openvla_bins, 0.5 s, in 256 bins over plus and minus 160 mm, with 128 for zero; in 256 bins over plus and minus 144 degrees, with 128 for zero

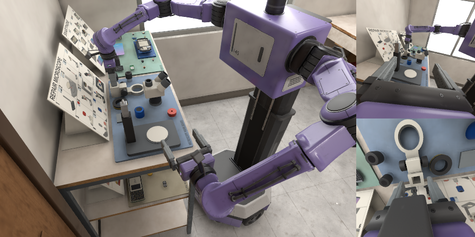R -316 -191 1153, 0 71 70, 25 68 -69, 60. L 6 64 709, -42 -63 65, 91 -30 30, 94. Base. Camera 1607, 0 -72 -70

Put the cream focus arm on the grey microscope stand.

128 152 151 128 128 128 162 128 128 128 128 128 128 255 128 128 128
